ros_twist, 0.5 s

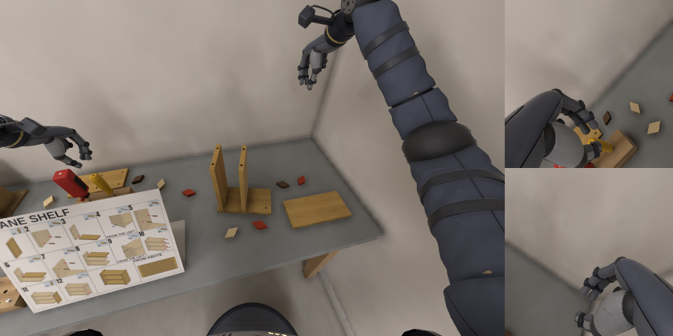R 697 -168 444, 0 0 -100, 97 25 0, 21, tips 15 29 125, 24 64 125, 6 65 126, -10 40 66, -22 39 60. L 496 487 311, 0 0 -100, -100 0 0, 16, tips 15 -31 124, 23 -62 125, 6 -62 125, -10 -41 66, -21 -39 59. Base. Head 0 47. Camera 130 0 670, 68 0 -73, 0 -100 0

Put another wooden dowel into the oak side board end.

right_twist: {linear: {x: 0.000, y: 0.000, z: 0.000}, angular: {x: 0.00, y: 0.00, z: 0.00}}
right_gripper: {position: 0.021}
right_thumb: {thumb_x: 0.000, thumb_y: 0.000, thumb_z: 0.000}
right_index: {index_x: 0.000, index_y: 0.000, index_z: 0.000}
right_middle: {middle_x: 0.000, middle_y: 0.000, middle_z: 0.000}
right_ring: {ring_x: 0.000, ring_y: 0.000, ring_z: 0.000}
right_little: {little_x: 0.000, little_y: 0.000, little_z: 0.000}
left_twist: {linear: {x: -0.077, y: 0.229, z: -0.017}, angular: {x: 0.00, y: 0.00, z: 0.00}}
left_gripper: {position: 0.015}
left_thumb: {thumb_x: 0.000, thumb_y: 0.000, thumb_z: 0.000}
left_index: {index_x: 0.000, index_y: 0.000, index_z: 0.000}
left_middle: {middle_x: 0.000, middle_y: 0.000, middle_z: 0.000}
left_ring: {ring_x: 0.000, ring_y: 0.000, ring_z: 0.000}
left_little: {little_x: 0.000, little_y: 0.000, little_z: 0.000}
cmd_vel: {linear: {x: 0.000, y: 0.000}, angular: {z: 0.000}}
head: {pan: 0.00, tilt: 0.00}
